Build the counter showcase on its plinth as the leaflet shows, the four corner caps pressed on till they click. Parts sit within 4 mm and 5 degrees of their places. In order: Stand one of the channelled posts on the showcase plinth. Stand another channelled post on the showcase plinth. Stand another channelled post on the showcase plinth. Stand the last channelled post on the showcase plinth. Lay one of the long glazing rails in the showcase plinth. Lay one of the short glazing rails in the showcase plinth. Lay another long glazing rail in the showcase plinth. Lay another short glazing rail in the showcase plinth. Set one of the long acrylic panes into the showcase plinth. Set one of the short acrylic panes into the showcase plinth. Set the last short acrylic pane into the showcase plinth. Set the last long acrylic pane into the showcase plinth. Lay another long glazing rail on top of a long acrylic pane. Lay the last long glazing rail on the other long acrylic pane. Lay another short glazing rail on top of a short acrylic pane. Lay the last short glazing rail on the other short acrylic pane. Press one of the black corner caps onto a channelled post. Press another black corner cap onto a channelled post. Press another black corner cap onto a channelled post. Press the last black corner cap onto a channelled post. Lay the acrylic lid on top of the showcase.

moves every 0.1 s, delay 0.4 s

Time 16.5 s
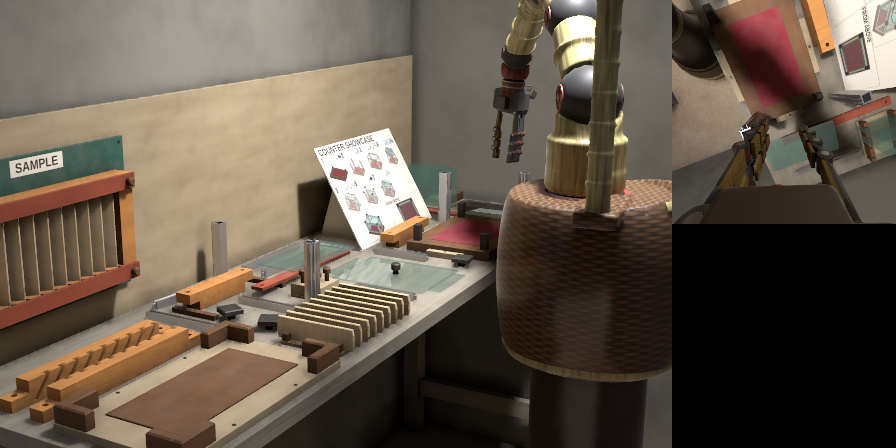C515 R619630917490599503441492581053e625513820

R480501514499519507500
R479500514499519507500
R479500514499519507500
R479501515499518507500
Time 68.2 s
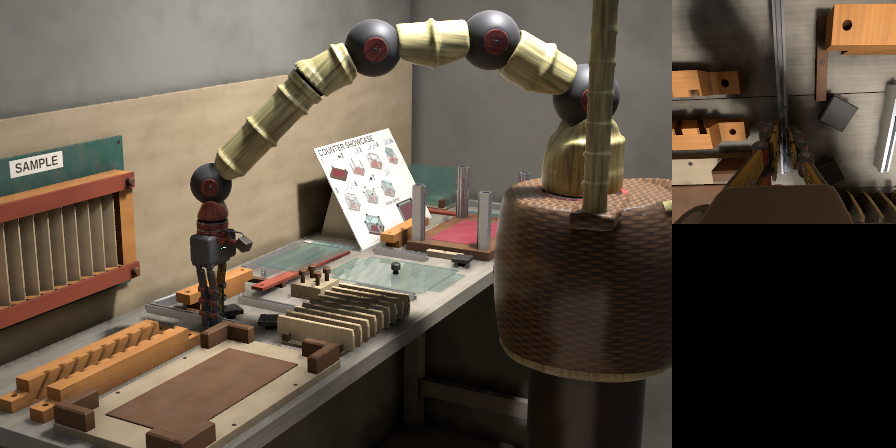C515 R439672717500600500552500585013e522536719

R531469539
R533472542
R534475543
R535478544
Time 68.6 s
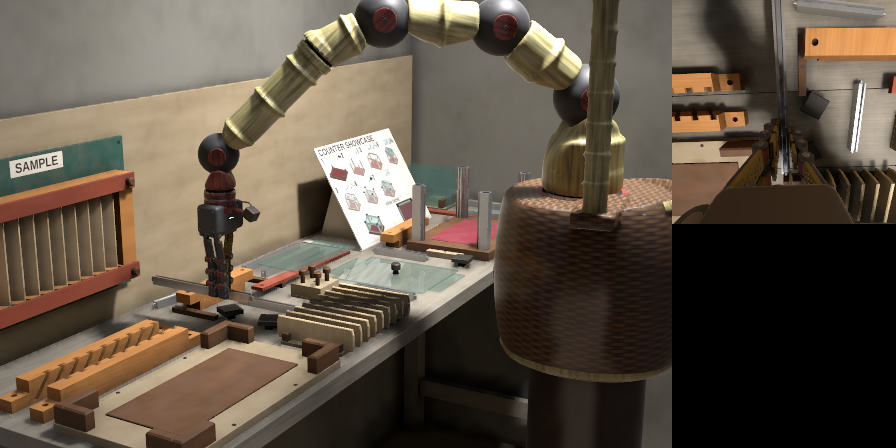C515 R445658725499600500552501585013e529520724

R535480545
R535481546501502499500
R536482546501504499500
R536484546501507499500
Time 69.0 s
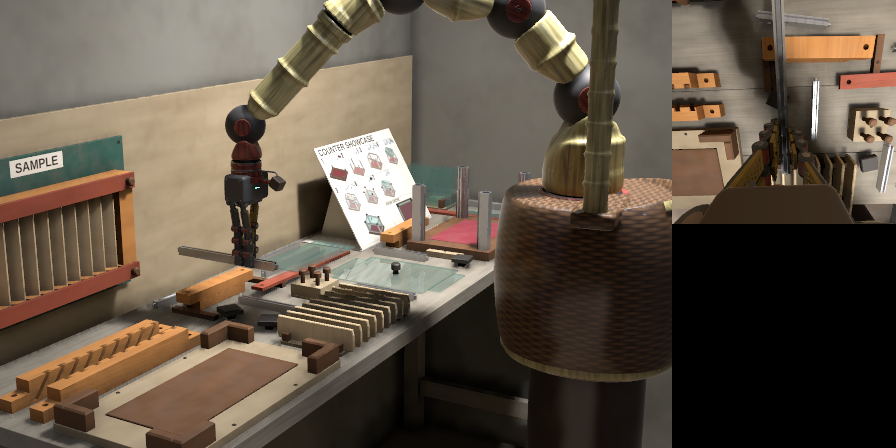C515 R457648740499600499552501585013e538507733

R536485546501510500500
R536486547501513499500
R536487547500514499500
R535487547500515499500
